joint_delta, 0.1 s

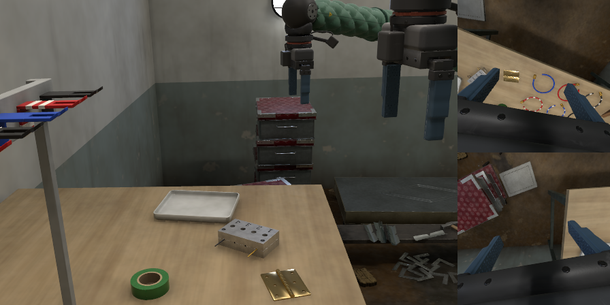R joints 140 76 -125 114 -74 98 -145, 619 -506 204, 0 0 -100, 0 100 0, 110. L joints 117 42 -91 114 116 -97 74, 632 107 290, 0 0 -100, 0 100 0, 110. Torso joints 473. Camera 937 681 447, -10 -95 -31, -99 12 -3

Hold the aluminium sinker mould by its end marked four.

R500499500499501500500500 L500500500499500499500500
